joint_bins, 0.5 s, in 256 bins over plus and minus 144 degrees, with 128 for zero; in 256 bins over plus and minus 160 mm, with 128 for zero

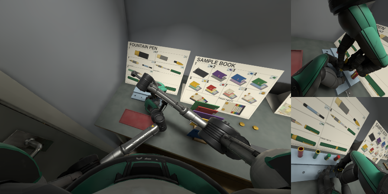R joints 37 11 -54 95 -5 -111 91, 478 -57 89, 1 0 -100, 69 -72 1, 0, tips 13 34 124, 24 52 126, 6 46 121, -11 42 56, -22 41 51. L joints 11 0 -54 86 -58 -70 151, 480 -56 47, 76 -40 -50, -47 -88 0, 24, tips 15 -27 124, 24 -66 125, 6 -67 125, -10 -41 63, -22 -40 57. Torso joints 324. Base. Head 1 50. Camera 99 1 572, 60 1 -80, 2 -100 0

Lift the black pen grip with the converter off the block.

129 128 129 128 128 128 127 0 129 128 128 128 128 128 128 128 128 128 129 128 128 128 128 126 130 128 132 128 127 127 64 128 128 128 128 128 128 128 128 128 128 128 130 128 128 129 128 128 128 128 128 128
